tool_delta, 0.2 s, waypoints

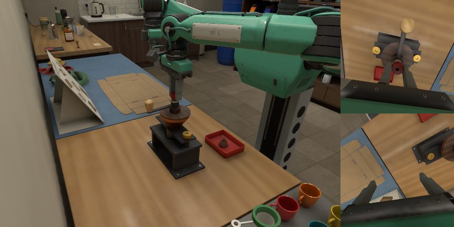R -60 268 925, 1 100 -1, 18 -1 -98, 110. L 19 319 706, 0 100 0, -51 0 86, 27. Base. Camera 568, 0 48 88, 100 -1 0

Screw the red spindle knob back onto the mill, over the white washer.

R500500500 L501500500500500557473 B500500500
